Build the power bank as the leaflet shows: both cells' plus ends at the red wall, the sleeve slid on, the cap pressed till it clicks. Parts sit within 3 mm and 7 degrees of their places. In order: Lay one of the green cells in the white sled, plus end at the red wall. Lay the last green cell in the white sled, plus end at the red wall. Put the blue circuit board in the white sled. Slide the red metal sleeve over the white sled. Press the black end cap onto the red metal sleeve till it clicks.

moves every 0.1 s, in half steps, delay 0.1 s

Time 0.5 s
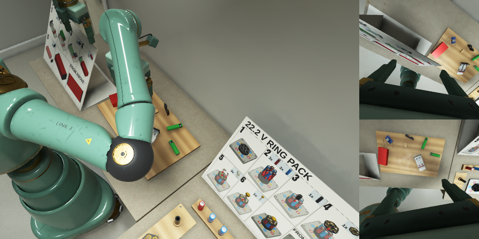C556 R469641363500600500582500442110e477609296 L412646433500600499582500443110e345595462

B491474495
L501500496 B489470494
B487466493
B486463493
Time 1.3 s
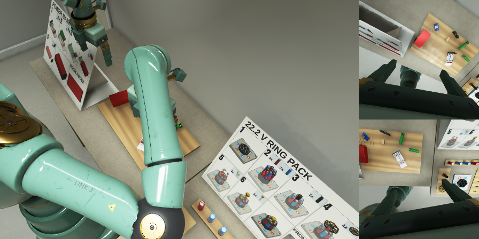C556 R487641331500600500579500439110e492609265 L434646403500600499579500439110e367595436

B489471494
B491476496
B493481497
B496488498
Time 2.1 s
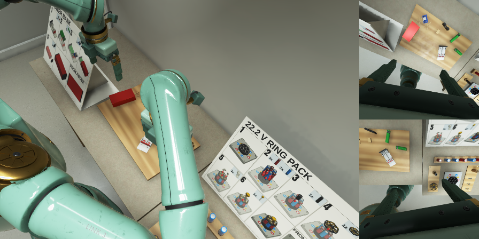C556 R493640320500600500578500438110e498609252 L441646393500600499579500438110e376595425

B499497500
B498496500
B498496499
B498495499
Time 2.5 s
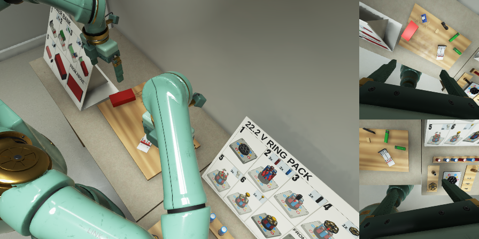C556 R494641317500600500578500438110e499609250 L442646391500600499578500438110e377595424

B498494499
B498493499
B498493498
B497492498
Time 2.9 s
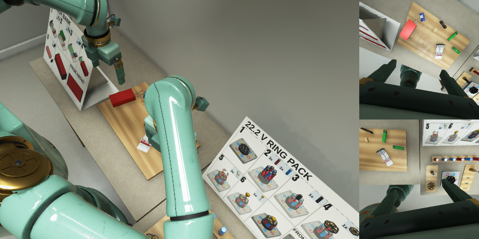C556 R496641315500600500578500437110e501609247 L444646388500600499578500438110e379595421

B497492499
B497491499
B496491498
B496491498
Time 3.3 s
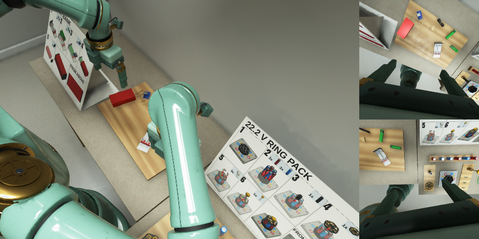C556 R498641311500600500578500437110e502609243 L447646384500600499578500437110e382595418

B497490498
B497490498
B496490498
B496490498
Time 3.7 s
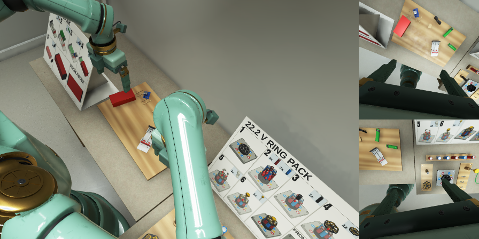C556 R501641306499600500577500437110e504609238 L449646380500600499578500437110e385595414

B496490498
B496490498
B497490498
B497491498
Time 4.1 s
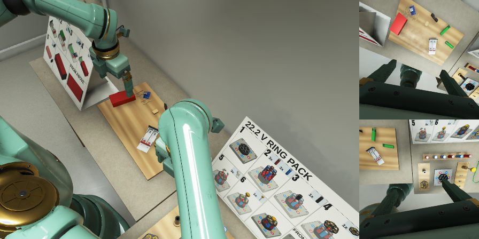C556 R503641301500600500577500436110e506609233 L452646375500600499577500436110e388595410

B497491498
B497492499
B497492499
B497493498
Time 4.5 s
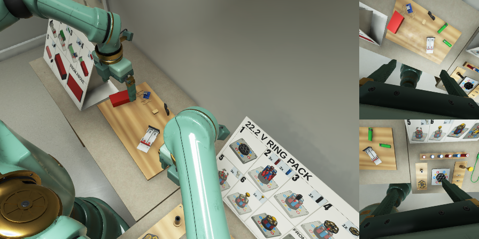C556 R505641297500600500577500436110e508609229 L455646372500600499577500436110e390595406

B498493499
B498494499
B498495499
B498495499
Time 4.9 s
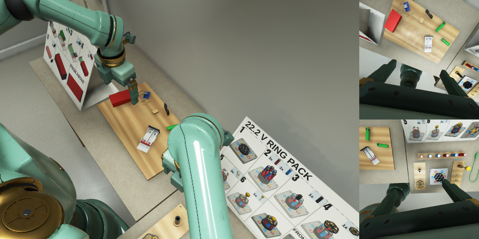C556 R506641295499600500576500435110e509609227 L456646369500600499577500436110e392595404

B499496499
B499497499
hold
hold
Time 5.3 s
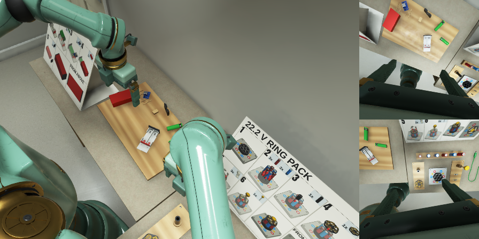C556 R507641293499600500576500435110e510609225 L457646368500600499576500436110e393595403

hold
hold
hold
hold
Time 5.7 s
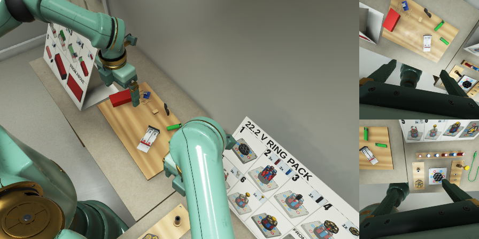C556 R507641293500600500576500435110e510609225 L457646368500600499576500436110e393595403

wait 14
E501500
E514497
E541491
E575484
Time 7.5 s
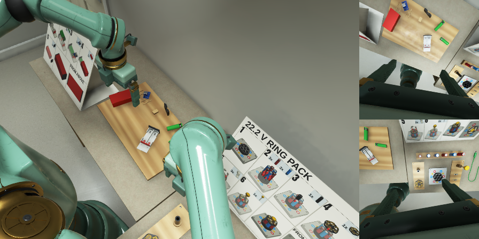C556 R507641293500600500576500435110e510609225 L457646368500600499576500436110e393595403

E603478
E615476
E609477
E584482
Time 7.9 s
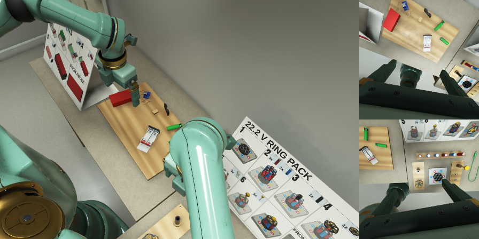C556 R507641293500600500576500435110e510609225 L457646368500600499576500436110e393595403

E550489
hold
hold
hold
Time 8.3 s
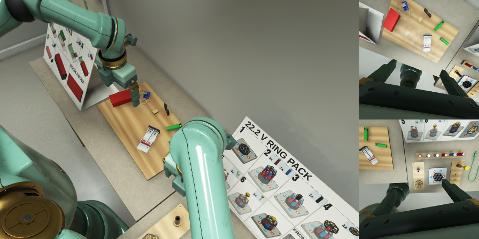C556 R507641293500600500576500435110e510609225 L457646368500600499576500436110e393595403

hold
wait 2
R500502500 L500502500
R500512500e500508500 L500512500e499482498
R500528500e502518499 L500528500e498476497
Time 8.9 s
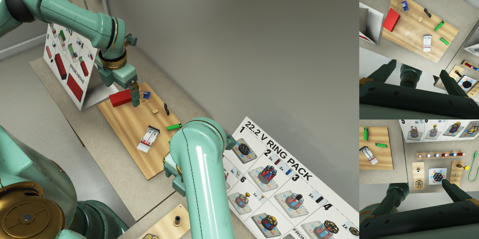C556 R507642293499600500576500435110e510609225 L457647368500600499577500436110e393594402

R500542500e500532497 L500542500e499492498
R500550500e500538497 L500550500e502508499
R500552500e500538497 L498550501e503514500
R499546498e502540499 L499546498e503518500
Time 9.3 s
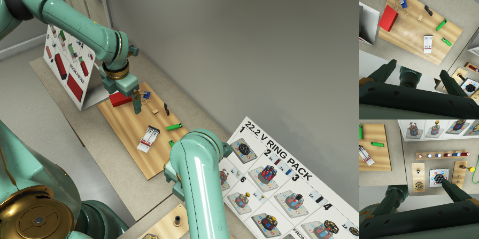C556 R507653293500600500576500435110e510617224 L457658368499600499577500436110e394595402

R499540498e502540499 L499540498e503516500
R499530498e504538502 L499528498e502512499
R499514498e501522502 L499512498e500500497
L497500500e501490494
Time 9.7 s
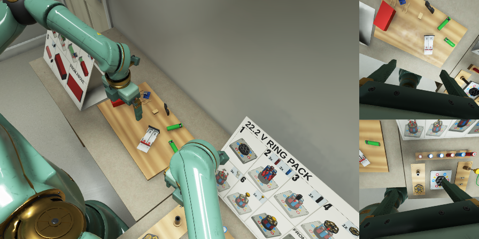C556 R507659293500600500576500435110e510625224 L457665368499600499577500436110e394597402

hold
R497500500
hold
R501500502500500500460 L501502502500500500460
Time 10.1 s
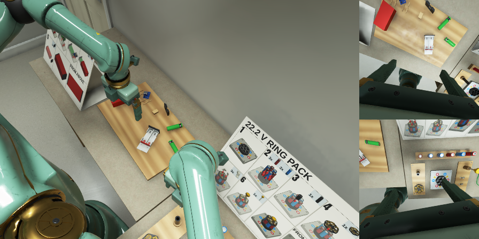C556 R507659293500600500576500435110e510624224 L457664368499600500577500436110e394596402

R499506508500494500460 L501508509500506500460
R494514519500488500460 L501516522500514500460
R490530544500478500500 L503534549500524500460
R487546568500466500500 L507552574500536500460
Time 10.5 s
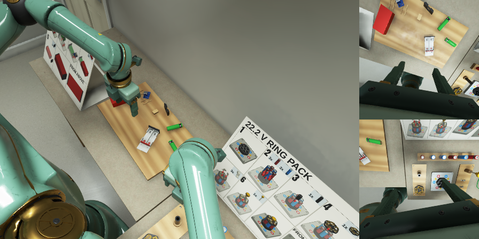C556 R506663298499600500582500443110e513628230 L458668373499600499569500428070e393601404

R485558585500456500500 L508566590500546500460
R482564592502450499460 L508570597500550500500
R481566593503450498463 L508570600502552499483
R482566594503450498500 L508572600502552499500
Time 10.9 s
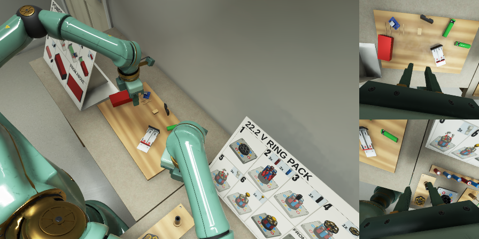C556 R504677318500600499597500475033e518644251 L461683394499600499538499408029e390618410

R482566594502448499500 L508572600502552499500
R483568596502448499500e477566591 L509572602502552499500
R483568596502448499500e470558585 L510568596503550498500
R482566594502450499500 L509562587504546499500
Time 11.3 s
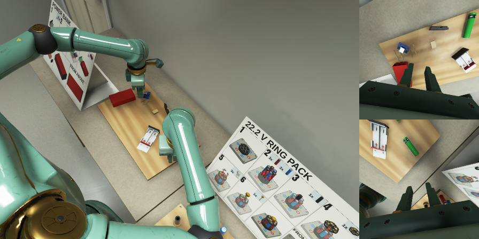C556 R501692339499600499599501515033e514658272 L463699416499600498500498400029e392633408

R483562589503452498500e456554576 L506546567503536500500
R486556579503456498500e455544564 L503530542502522499500
R489542560503466498500 L502514520503512498500
R492524537502480499500
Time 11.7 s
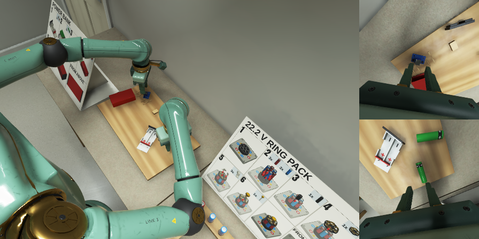C556 R498705356500600499589501545033e504668287 L465707426499600499481499402029e397639404

R497512517502490499500 L502498499502500499500
hold
R500500500
R500498500
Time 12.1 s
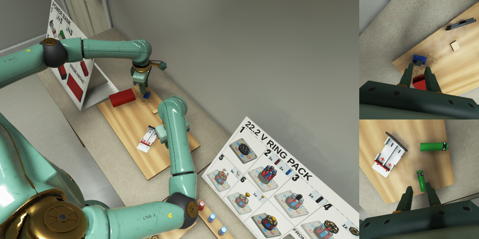C556 R498706358500600499587500549033e503669289 L465707426500600500481500402029e397639404

hold
hold
R500498500
L500496500
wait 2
L499500498
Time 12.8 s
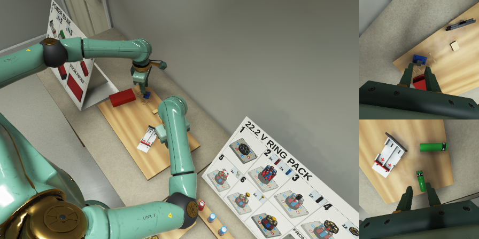C556 R498706358500600500587500549033e503669289 L465706426500600500481500402029e397638404

hold
R502500499
R506504501501502502500
R510510503
R507514503
R501520502502500499500
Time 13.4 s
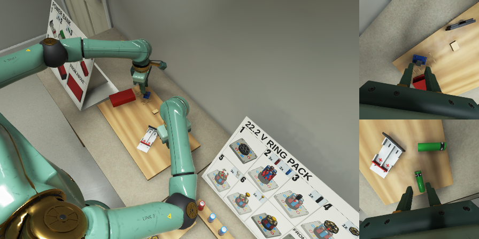C556 R499708359499600500588501548033e502670289 L465706426500600500481500402029e397639404

R500530500
R500532500
R500526500e483520497
R497516500
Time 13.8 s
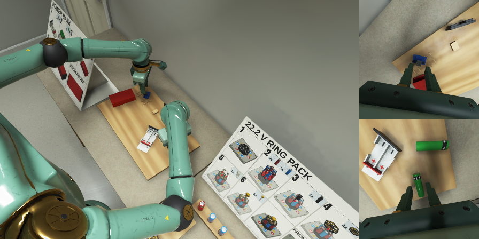C556 R500714359500600500588500548033e499674289 L465706426500600500481500402029e397639404

R499508498
hold
hold
R499498498500500500478
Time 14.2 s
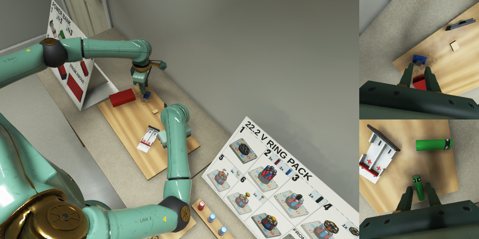C556 R500716359500600501588500548033e498675288 L465706426500600500481500402029e397639404

hold
hold
hold
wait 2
R500484500500500500490
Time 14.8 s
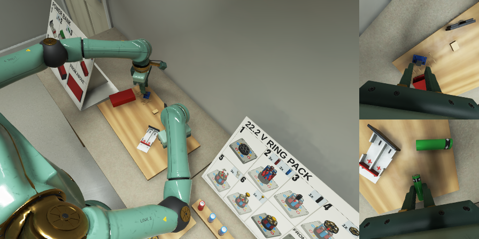C556 R499716359500600500588500548017e498675288 L465706426500600500481500402029e397639404

R500468500
R499462498
R499466498
R497480500
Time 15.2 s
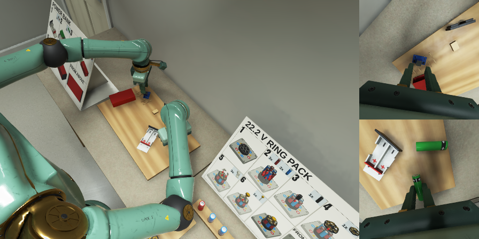C556 R500709359500600501588500548017e501671289 L465706426500600500481500402029e397639404

R500492500
hold
hold
R496496501499492498500
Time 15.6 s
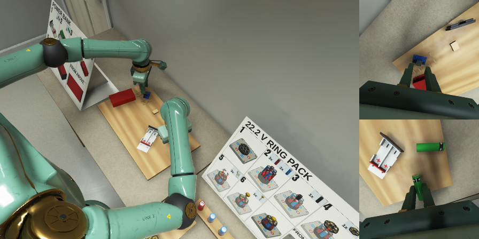C556 R500708359500600500588500548017e502670289 L465706426500600500481500402029e397639404

R490492503498480497500
R480484507495462496500
R474478511492444496500e505476528
R468474513490430497500e508464536
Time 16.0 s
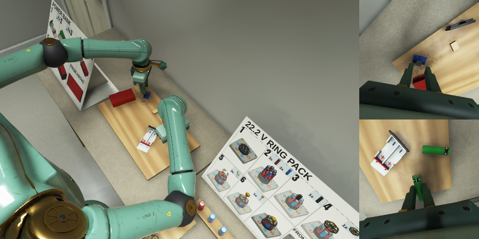C556 R497705360502600498575500566017e502667293 L465706426500600500481500402029e397639404

R466474515486422498500e509456540
R466478515484420499500e506454543
R463482514486420501500e500456542
R463490514484420502500e492466540
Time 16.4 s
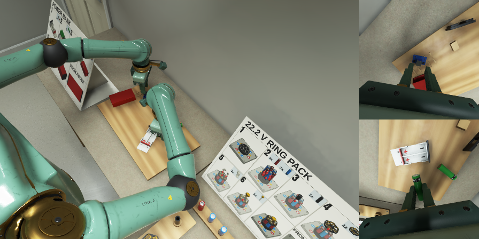C556 R489701364506599490525508596017e504658302 L465706426500600500481500402029e397639404

R463496514482420503500e485476541
R463504514484420504500e482482540
R466510515482422506500e478482538
R466516515480422507500e471490538
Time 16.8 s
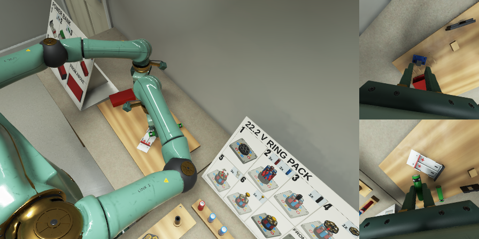C556 R482701367511598482465521591017e500653311 L465707426500600500481500402029e397639404

R464520516480422510500e467496536
R468522513480430510500e466506532
R471518511484440509500e470506527
R479512508487456507500e478498518
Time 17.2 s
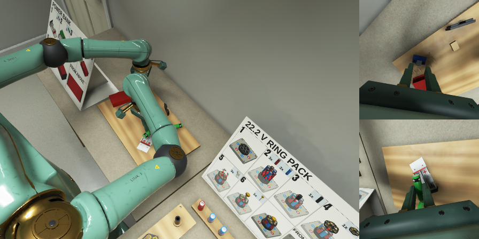C556 R474706371516595474418527550017e492653319 L465707426500600500481500402029e397639404

R489506505492472503500e487496512
R494502502497488502500
hold
hold
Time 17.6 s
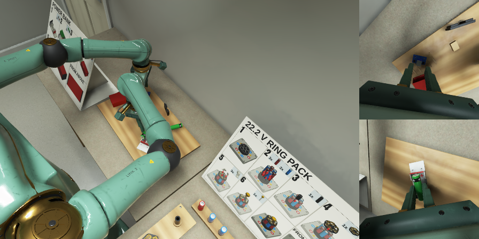C556 R472707372517595473412527539017e490653321 L465706426500600500481500402029e397639404

hold
R499508498500498500500
R499516498
R499516498
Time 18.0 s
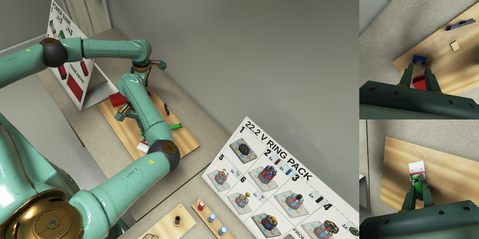C556 R472709372517595473411527538017e490654321 L465706426500600500481500402029e397639404

R499516498
R500512503502500499500
R502508506506500498500
R500510503517500493500
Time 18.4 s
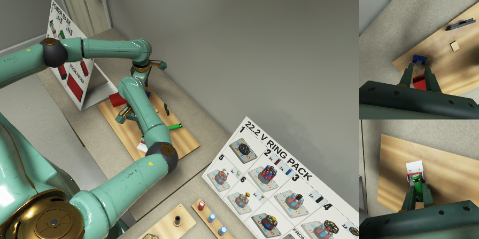C556 R472712373518595475412527538017e489657320 L465706426500600500481500402029e397639404

R499514498525500490500
R499510498523500491500
R499506498514500495515
R499502498506500498506
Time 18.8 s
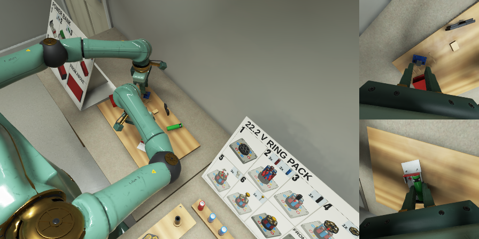C556 R473714373525596489414527542032e491661315 L465706426500600500481500402029e397639404

hold
hold
hold
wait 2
R498490501
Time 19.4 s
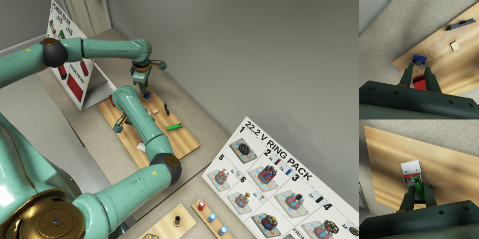C556 R472715372525596490414527543023e491661315 L465706426500600500481500402029e397639404

R496478501500500500510
R497468502500504500500
R506462505503508500500
R527472513509524506500
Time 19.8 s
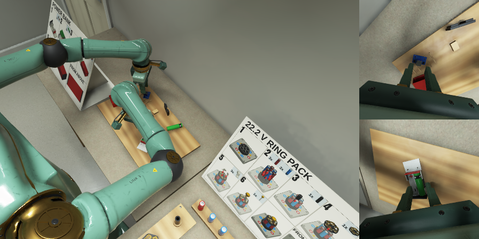C556 R472708373524596490415526545033e493657316 L465706426500600500481500402029e397639404

R548486519514540509500
R570496526516556516500e518508477
R581500530518566519500
R583504529516568518500
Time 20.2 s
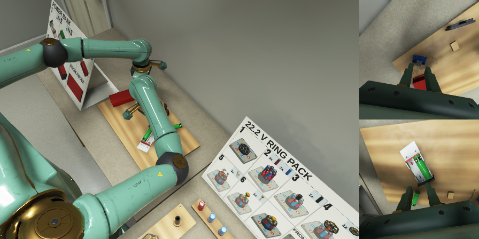C556 R487707379511599495438511578033e497657312 L465707426500600500481500402029e397639404

R573506526514560517500
R553506519509544513500
R533504511505526506500
R515500507504512502500
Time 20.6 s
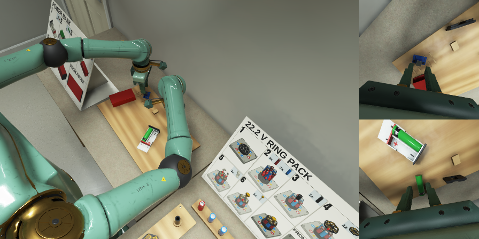C556 R499708383500600499468501595033e498656311 L465706426500600500481500402029e397639404

hold
hold
hold
hold
hold
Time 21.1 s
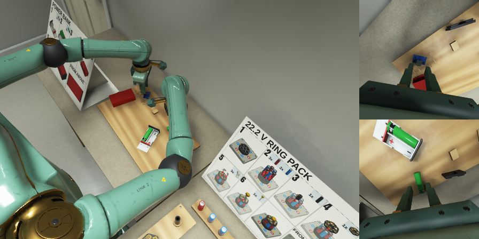C556 R499708383500600500469500595033e498657311 L465706426500600500481500402029e397639404

R497500500
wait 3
R500512500 L500512500
R502526499 L503524500499498498500
R502530499 L502528499
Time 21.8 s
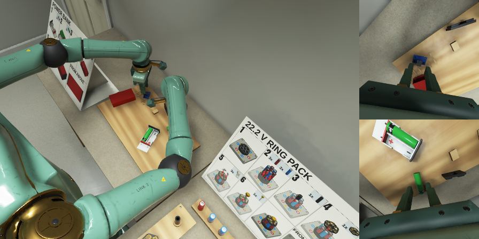C556 R499710383500600500469500595033e497658311 L465708426500600500481500402029e397640403

R500524500500502500500 L499524498500500500500
R500518500 L500518500
R499514498500500500500 L500514500
hold
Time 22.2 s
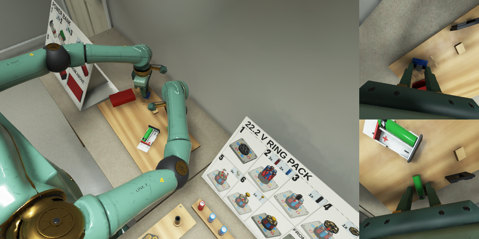C556 R499715383500600500470500595033e496660311 L465713427500600499482499402029e399643402

L499500498
R498498501500500500478 L499498498500500500480
hold
hold
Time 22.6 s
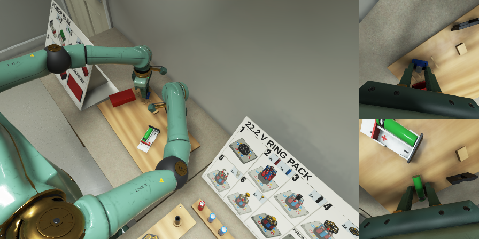C556 R499716383500600500470500595017e496660311 L465714426500600499482499402013e399643402

hold
hold
R499500498500500500490
L500500500500500500490
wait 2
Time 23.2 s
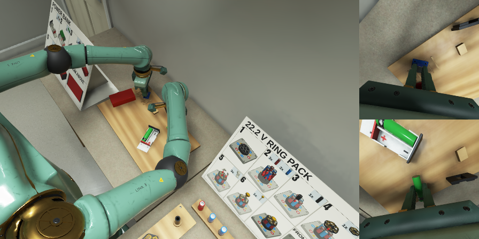C556 R499716383500600500470500595017e496660311 L465714427500600499482499402013e399643401

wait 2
R500484500 L499484498
R500468500 L499468498
R499460498 L499462498
R500464497 L499466498
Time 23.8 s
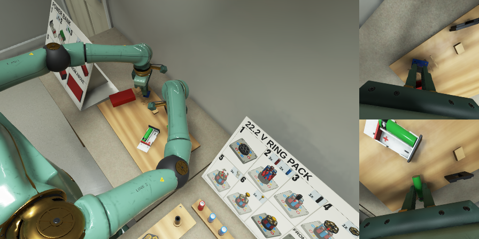C556 R499712383500600500470500595017e497658311 L465710426500600499482499402013e397640403

R502478499 L500478500
L500492500
hold
hold
